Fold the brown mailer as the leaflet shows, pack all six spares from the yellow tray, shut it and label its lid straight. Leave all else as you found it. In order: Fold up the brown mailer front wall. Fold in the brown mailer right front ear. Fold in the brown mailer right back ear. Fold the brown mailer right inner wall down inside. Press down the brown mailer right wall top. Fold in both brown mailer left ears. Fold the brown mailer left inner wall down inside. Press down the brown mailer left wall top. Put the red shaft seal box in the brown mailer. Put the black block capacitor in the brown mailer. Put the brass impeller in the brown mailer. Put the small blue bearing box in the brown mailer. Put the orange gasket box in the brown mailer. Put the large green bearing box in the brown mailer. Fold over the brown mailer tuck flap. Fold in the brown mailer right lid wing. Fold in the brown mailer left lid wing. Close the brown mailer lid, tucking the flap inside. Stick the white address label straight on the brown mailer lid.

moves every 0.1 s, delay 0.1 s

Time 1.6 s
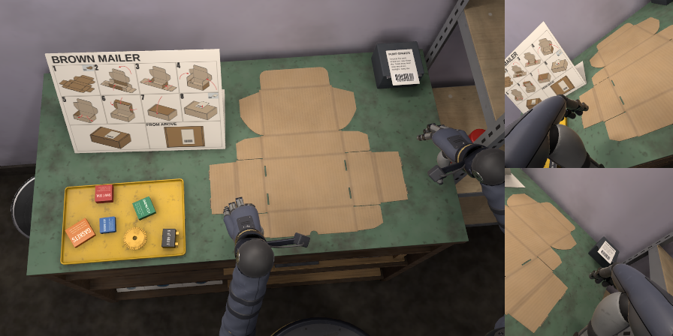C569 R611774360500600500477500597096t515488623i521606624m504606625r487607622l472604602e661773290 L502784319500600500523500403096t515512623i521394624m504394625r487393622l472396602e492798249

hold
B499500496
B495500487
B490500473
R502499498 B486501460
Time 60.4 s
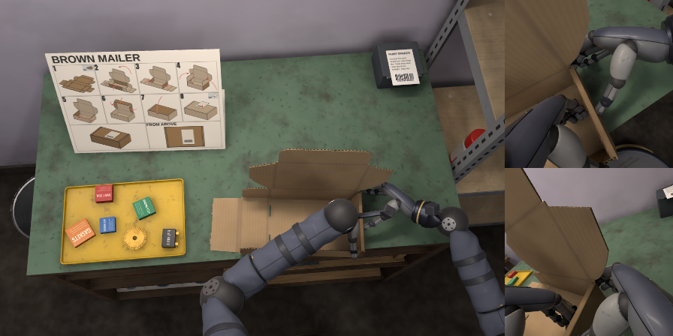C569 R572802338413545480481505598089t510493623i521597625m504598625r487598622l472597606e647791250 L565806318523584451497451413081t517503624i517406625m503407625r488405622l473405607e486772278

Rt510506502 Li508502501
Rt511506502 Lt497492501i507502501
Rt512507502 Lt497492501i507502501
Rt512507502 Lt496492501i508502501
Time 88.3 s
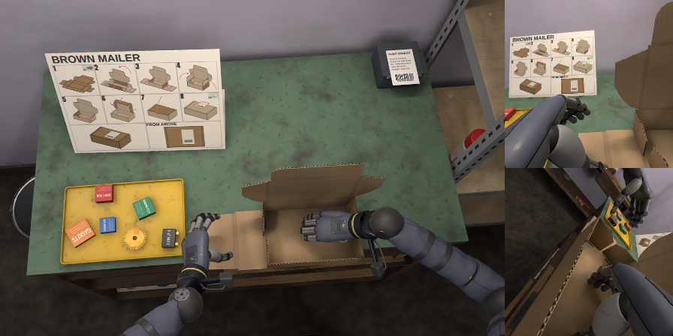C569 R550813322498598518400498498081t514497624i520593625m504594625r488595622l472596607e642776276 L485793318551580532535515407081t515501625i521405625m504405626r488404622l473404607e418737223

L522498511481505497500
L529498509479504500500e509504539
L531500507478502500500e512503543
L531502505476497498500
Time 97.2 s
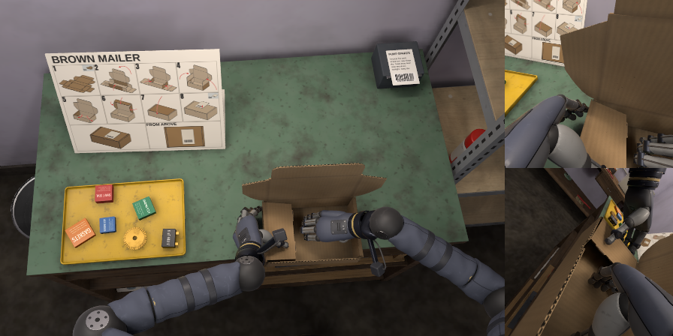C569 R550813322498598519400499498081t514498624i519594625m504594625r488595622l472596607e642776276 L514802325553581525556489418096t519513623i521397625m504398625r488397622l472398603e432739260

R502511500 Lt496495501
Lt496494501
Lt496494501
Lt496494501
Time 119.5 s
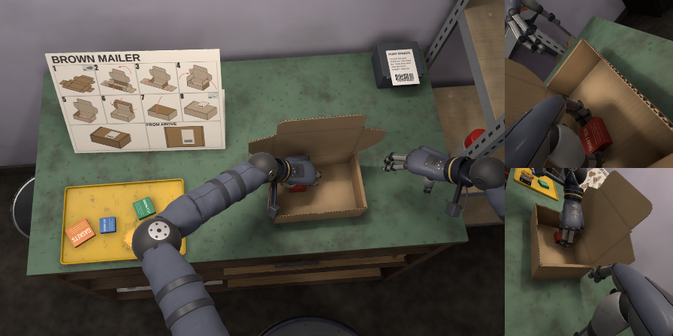C569 R599787352493600505418491557096t515488623i524605624m507606625r490540566l479539560e671761277 L534812359498598521400500491046t515486624i523425625m506424625r490457556l478458551e456735301

Li501495500
Li501496500
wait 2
Li500498501
hold
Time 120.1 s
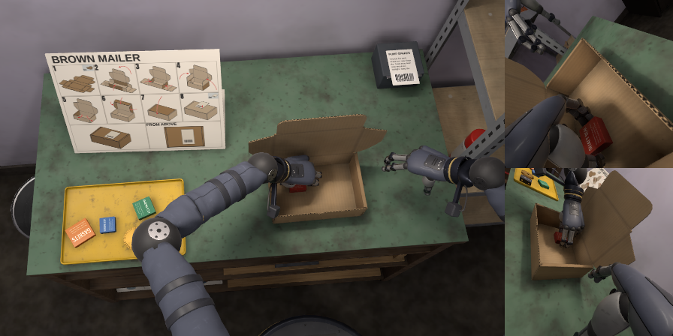C569 R599787352493600505418491557096t515488623i524605624m507606625r490540566l479539560e671761277 L534812359498598521400500491052t515488624i524421625m506421625r490457556l478458551e456735301

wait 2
L500483501
L500465500t500503500i500493500m500495500r500501502l500501501
L498456498i500496500r500504504l501502505e492474498
L495460493t500502500i500498500r500501505l500501503e490474496
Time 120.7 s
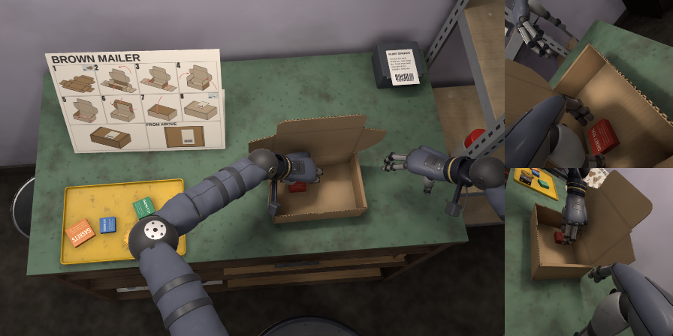C569 R599787352493600505418491557096t515488623i524605624m507606625r490540566l479539560e671760277 L534803359498598521400500491057t515489624i524417625m506418625r490457557l478458552e454728300

L488467485r500501503l501502505e481477489
L478477476499498500500r500499504l501501504e472483480
L459486478499490500500e462484469
L441496484500482500500r500500503l500500502e459485461
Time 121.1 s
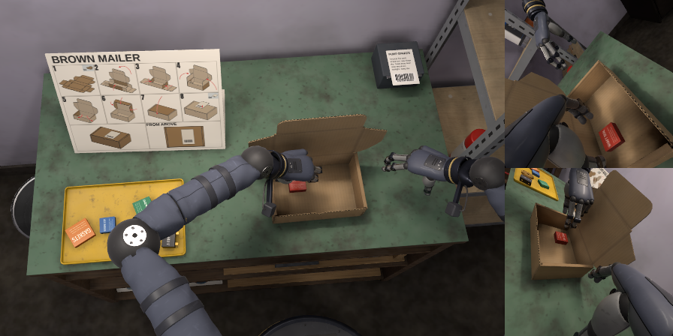C569 R599787352493600505418491557096t515488623i524605624m507606625r490540566l479539560e671760277 L527790352497598521401500488059t515490624i524416626m506416625r490459562l479461558e442719292

L432500487500478500500e459489455
L433500487499476500500r500500502l500500501e462494452
L441500484499473500500r500501501e470495456
L451502480500470500500r500501501
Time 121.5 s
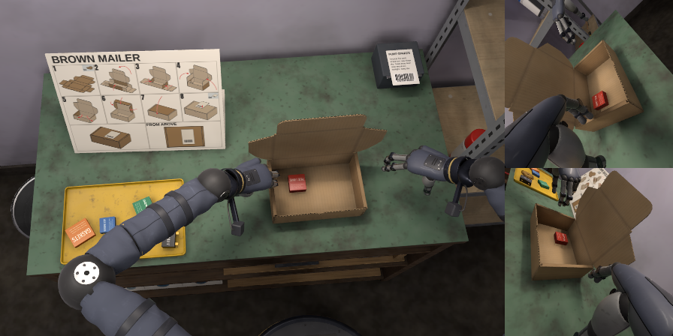C569 R599787352493600505418491557096t515488623i524605624m507606625r490540566l479539560e671761277 L498790346491598519411500455059t515490624i524416626m506416625r490459565l479461559e426716272

L457502478500468500500
L457502478500466500500
L456501478500466501500
L456502478499467501500
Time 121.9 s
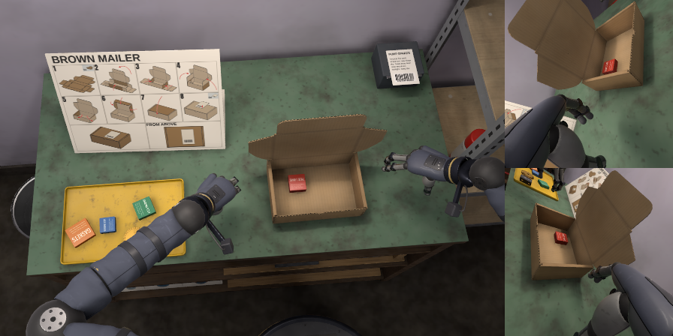C569 R599787352493600505418491557096t515488623i524605624m507606625r490540566l479539560e671760277 L478790336484598513442501419059t515490624i524416626m506416625r490460566l479461559e418719253

L456506478499468500500
L456511478500471500500
L456522478500477501500
L459529479499483501500
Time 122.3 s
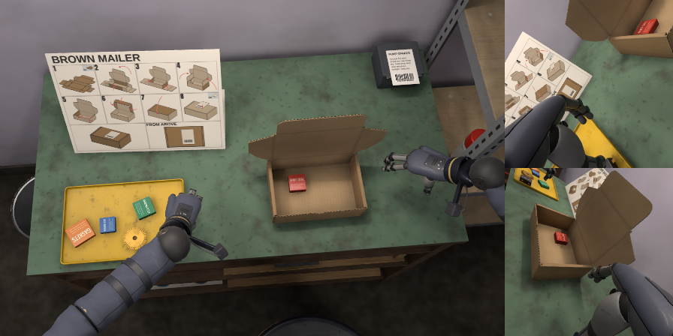C569 R599787352493600505418491557096t515488623i524605624m507606625r490540566l479539560e671760277 L459794326480598504483501401059t515490624i524416626m506416625r490460566l479461559e415723239

L474521487499491500500
hold
L500500500500500501500
hold
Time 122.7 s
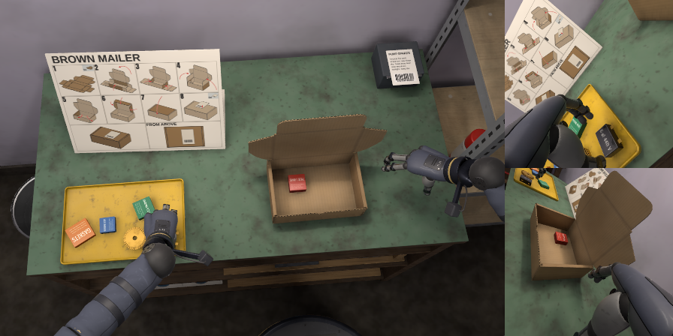C569 R599787352493600505418491557096t515488623i524605624m507606625r490540566l479539560e671760277 L449801321480598501495500400059t515491624i524416626m506416625r490460566l479461559e415724235

hold
L498514498500505500500
L497526497500508500500
L497527498500506500500
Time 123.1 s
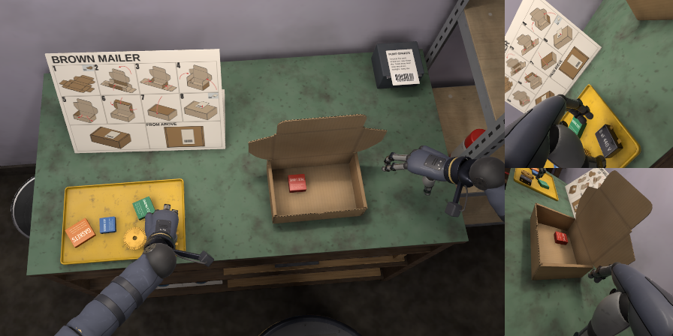C569 R599787352493600505418491557096t515488623i524605624m507606625r490540566l479539560e671760277 L449805321479598502490500400059t515491624i524416626m506416625r490460566l479461559e415724235

L499521499
L500511500
hold
L500501499
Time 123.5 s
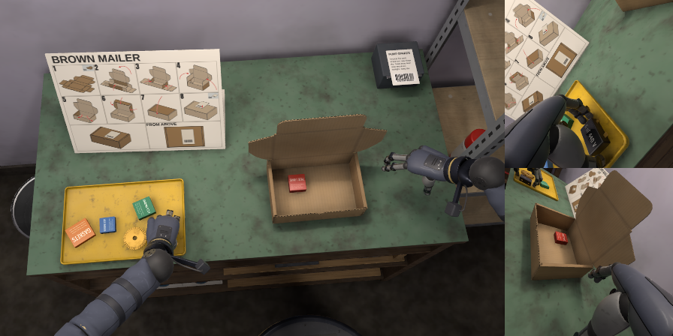C569 R599787352493600505418491557096t515488623i524605624m507606625r490540566l479539560e671760277 L449812321479598503486500401058t514489624i524416625m506416625r490460566l479461559e415725237

Lt501496500i500504500m500504500
Li500505500m500505500
Lt500496500m500505500
Lt500496500i500505500m500505500
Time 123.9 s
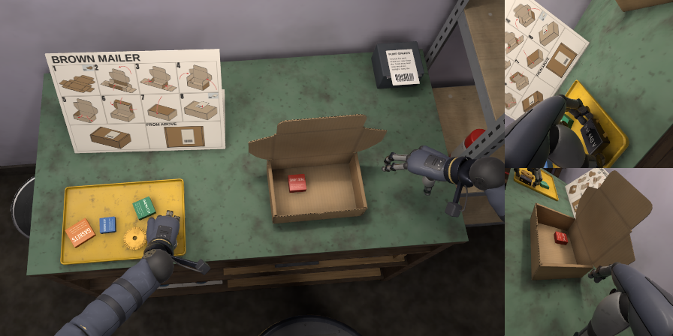C569 R599787352493600505418491557096t515488623i524605624m507606625r490540566l479539560e671760277 L449812321479598503486500401053t515487624i524418625m506419625r490460566l479461559e415725237

Lt500496500i500505500m500505500
Lt500496500i500505500m500505500
Lt500501500i500505500m500501500
Li500505500
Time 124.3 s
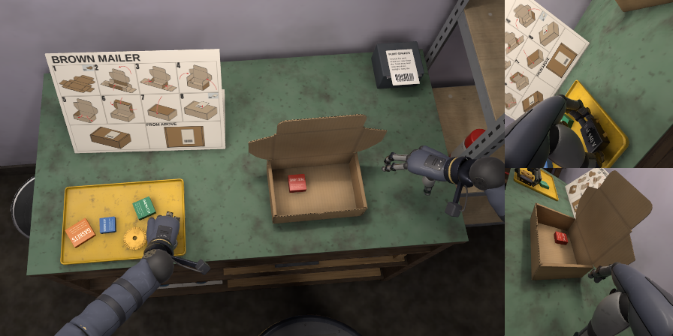C569 R599787352493600505418491557096t515488623i524605624m507606625r490540566l479539560e671760277 L449812321479598503487500401046t515484625i524422626m506424626r490460566l479461559e415725237

Lt500496499i500502499m500503499
Lt501488498i500503499m500505498r500500498l500500498
Lt501483497i500505499m500507498r500500497
Lt501485498i499507499m500507498l501500497
L500497500m500508498r500500497
